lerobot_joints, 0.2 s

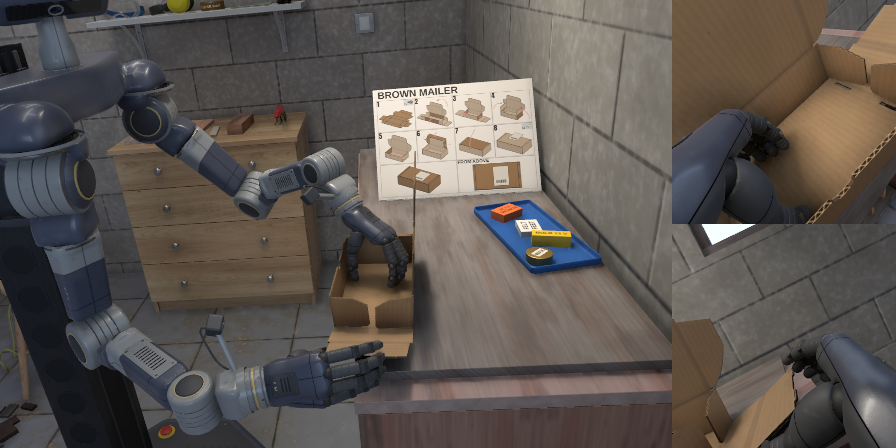R joints 86 -2 -47 90 96 -51 -33, 515 -298 878, 70 68 -21, 70 -59 41, 89, tips 14 -6 124, 21 98 125, 4 98 125, -13 98 122, -27 96 106. L joints 9 45 -49 82 31 -71 24, 549 -47 857, -5 -20 -98, -91 42 -4, 63, tips 15 -8 124, 21 -86 126, 4 -86 125, -13 -86 122, -28 -88 109. Torso joints 527. Base. Camera 570 -968 1390, -8 91 -41, 99 5 -9
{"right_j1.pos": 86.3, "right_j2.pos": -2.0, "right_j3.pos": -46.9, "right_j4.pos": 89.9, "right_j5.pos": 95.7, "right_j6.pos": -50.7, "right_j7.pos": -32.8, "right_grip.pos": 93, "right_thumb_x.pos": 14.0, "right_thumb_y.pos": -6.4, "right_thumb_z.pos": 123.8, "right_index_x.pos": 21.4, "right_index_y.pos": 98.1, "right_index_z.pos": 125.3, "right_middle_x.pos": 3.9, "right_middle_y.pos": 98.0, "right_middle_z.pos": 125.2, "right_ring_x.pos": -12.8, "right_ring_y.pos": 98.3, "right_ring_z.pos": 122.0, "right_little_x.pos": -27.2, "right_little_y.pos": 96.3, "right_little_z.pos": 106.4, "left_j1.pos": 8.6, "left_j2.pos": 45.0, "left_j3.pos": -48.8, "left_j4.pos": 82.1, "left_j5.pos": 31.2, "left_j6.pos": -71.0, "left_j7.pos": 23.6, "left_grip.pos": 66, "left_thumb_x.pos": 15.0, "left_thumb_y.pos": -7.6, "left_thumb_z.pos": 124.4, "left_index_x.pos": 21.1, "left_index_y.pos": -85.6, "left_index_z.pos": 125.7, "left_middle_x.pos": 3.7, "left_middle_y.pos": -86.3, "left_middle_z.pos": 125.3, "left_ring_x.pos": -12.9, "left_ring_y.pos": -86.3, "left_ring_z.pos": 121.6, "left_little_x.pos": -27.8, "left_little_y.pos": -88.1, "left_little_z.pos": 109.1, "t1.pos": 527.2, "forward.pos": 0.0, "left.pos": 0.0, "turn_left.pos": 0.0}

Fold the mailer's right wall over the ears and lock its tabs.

{"right_j1.pos": 83.4, "right_j2.pos": 1.7, "right_j3.pos": -48.5, "right_j4.pos": 90.6, "right_j5.pos": 89.2, "right_j6.pos": -46.5, "right_j7.pos": -13.0, "right_grip.pos": 90, "right_thumb_x.pos": 16.0, "right_thumb_y.pos": -4.2, "right_thumb_z.pos": 124.2, "right_index_x.pos": 21.3, "right_index_y.pos": 98.1, "right_index_z.pos": 125.3, "right_middle_x.pos": 4.0, "right_middle_y.pos": 98.2, "right_middle_z.pos": 125.2, "right_ring_x.pos": -12.8, "right_ring_y.pos": 98.5, "right_ring_z.pos": 122.0, "right_little_x.pos": -27.7, "right_little_y.pos": 98.7, "right_little_z.pos": 105.2, "left_j1.pos": 9.1, "left_j2.pos": 42.7, "left_j3.pos": -49.6, "left_j4.pos": 80.9, "left_j5.pos": 30.3, "left_j6.pos": -68.3, "left_j7.pos": 22.5, "left_grip.pos": 50, "left_thumb_x.pos": 8.2, "left_thumb_y.pos": -18.6, "left_thumb_z.pos": 124.2, "left_index_x.pos": 21.5, "left_index_y.pos": -85.6, "left_index_z.pos": 125.6, "left_middle_x.pos": 3.9, "left_middle_y.pos": -81.5, "left_middle_z.pos": 126.1, "left_ring_x.pos": -12.2, "left_ring_y.pos": -86.5, "left_ring_z.pos": 121.8, "left_little_x.pos": -27.6, "left_little_y.pos": -87.5, "left_little_z.pos": 109.1, "t1.pos": 526.0, "forward.pos": 0.0, "left.pos": 0.0, "turn_left.pos": 0.0}
